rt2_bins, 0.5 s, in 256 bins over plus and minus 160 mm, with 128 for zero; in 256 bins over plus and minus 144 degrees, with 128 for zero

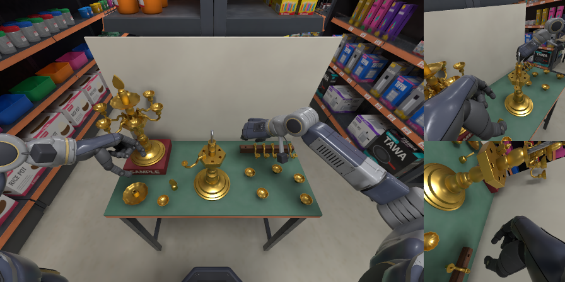R 577 -159 183, 48 -15 -87, 25 97 -3, 15, tips 15 26 124, 15 68 125, 7 43 74, -10 40 66, -22 39 59. L 386 212 292, -6 -52 -85, -90 40 -18, 32, tips 15 -14 124, 15 -79 125, 6 -43 74, -10 -40 66, -21 -39 59. Base. Head 0 47. Camera 113 1 674, 68 0 -73, 0 -100 0

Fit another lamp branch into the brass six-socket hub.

0 190 89 68 129 125 139 217 128 128 128 128 128 128 128 128 128 128 128 128 128 128 128 128 128 128 128 128 128 170 128 128 128 128 128 128 128 128 128 128 128 128 128 128 128 128 128 128 128 128
